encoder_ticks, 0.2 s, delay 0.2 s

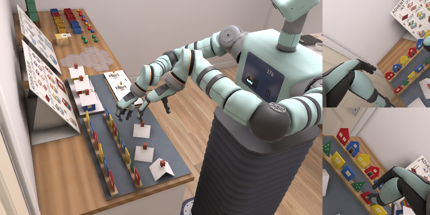R joints 41 45 -35 108 59 -96 74, 531 -201 120, 5 -4 -100, 100 7 5, 6, tips 13 26 105, 13 53 105, 5 37 63. L joints 96 36 -70 100 97 -108 118, 497 -4 283, 0 0 -100, -100 0 0, 81, tips 13 10 103, 18 -89 104, 3 -90 105. Torso joints 319. Base. Camera 813 634 849, -37 -70 -60, -91 41 8
2514,2557,1654,3272,2723,959,2885,6,13,26,105,13,53,105,5,37,63,3145,2461,1247,3191,3148,821,3396,81,13,10,103,18,-89,104,3,-90,105,319,0,0,2048

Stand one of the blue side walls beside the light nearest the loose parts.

2569,2398,1595,3152,2602,895,3052,6,13,25,105,13,53,105,5,37,63,3146,2461,1247,3191,3149,821,3397,81,13,10,103,18,-89,104,3,-90,105,319,0,0,2048
